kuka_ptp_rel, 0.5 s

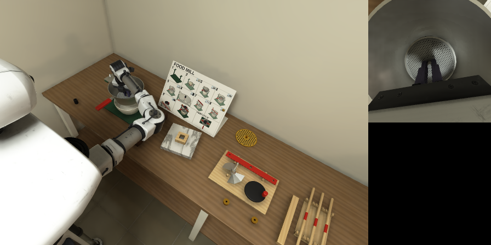R joints 7 78 -81 82 67 -89 -127, 776 342 904, 20 7 -98, 34 -94 0, 11. Torso joints 678. Base. Camera 159 -396 1786, 56 31 -77, 56 -82 8

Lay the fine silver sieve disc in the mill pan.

PTP_REL {A1 0.09, A2 -0.23, A3 -0.25, A4 0.20, A5 -0.48, A6 0.28, A7 0.20}
GRIP(36.0)
